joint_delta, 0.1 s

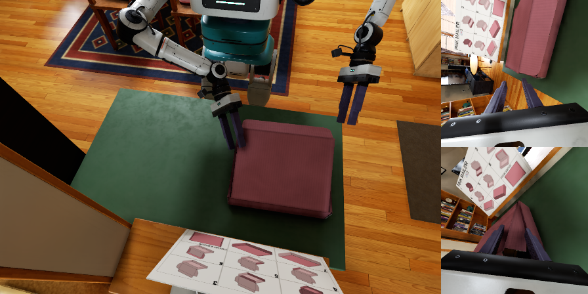R joints 94 8 -120 103 -165 56 173, 556 102 130, 76 42 -50, -19 -58 -79, 58. L joints 6 132 -41 132 -19 -13 70, 446 439 214, 78 -2 -63, -59 -36 -72, 42. Torso joints 331. Base. Camera 986 180 903, -46 -15 -87, -22 97 -5

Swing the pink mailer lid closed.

R499499499498502499498499 L426569578495533516496503 B500500500
